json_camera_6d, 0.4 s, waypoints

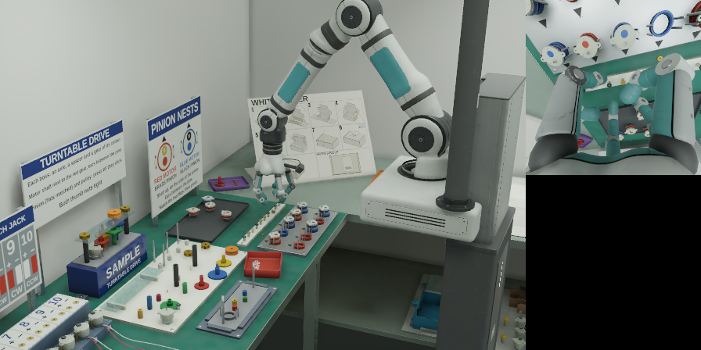R 28 72 2125, 0 94 35, -100 0 -1, 41, tips 0 -29 146, 26 -8 109, 17 23 146, -17 23 147, -26 -8 109. Camera 885, 0 -94 -35
{"arm": {"position": [0.028, 0.072, 2.125], "rotation": [0.011, 0.349, -0.937, -1.000, 0.003, -0.011], "gripper": 0.041, "thumb": [0.000, -0.029, 0.146], "index": [0.026, -0.008, 0.109], "middle": [0.017, 0.023, 0.146], "ring": [-0.017, 0.023, 0.147], "little": [-0.026, -0.008, 0.109]}}

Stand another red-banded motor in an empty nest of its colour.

{"arm": {"position": [-0.089, 0.072, 2.125], "rotation": [0.471, 0.311, -0.826, -0.882, 0.159, -0.443], "gripper": 0.041, "thumb": [0.000, -0.029, 0.146], "index": [0.026, -0.008, 0.109], "middle": [0.017, 0.023, 0.147], "ring": [-0.017, 0.023, 0.147], "little": [-0.026, -0.008, 0.109]}}
